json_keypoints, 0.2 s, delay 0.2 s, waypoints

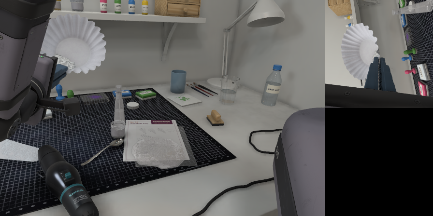R 624 -212 204, 41 -91 -3, 27 15 -95, 4. Camera 209 214 356, 30 -87 -40, -93 -35 5
{"arm": {"points": [575.1, -102.6, 207.6, 621.2, -213.7, 215.3, 627.5, -210.2, 192.9]}}

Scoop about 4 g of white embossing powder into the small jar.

{"arm": {"points": [579.3, -99.0, 223.6, 623.6, -211.2, 223.9, 634.1, -204.4, 202.2]}}
